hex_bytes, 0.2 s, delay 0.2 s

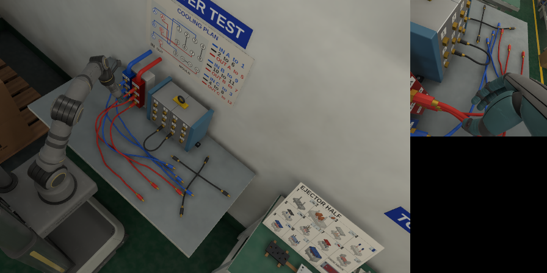R -189 1169 902, 1 88 48, 51 41 -76, 24, tips 13 21 104, 18 58 105, 4 57 105. Base. Camera 1392, 17 84 51, 98 -19 0

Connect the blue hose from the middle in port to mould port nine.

7EF8077F67FB806817B3E800800800800800800800800800800800800
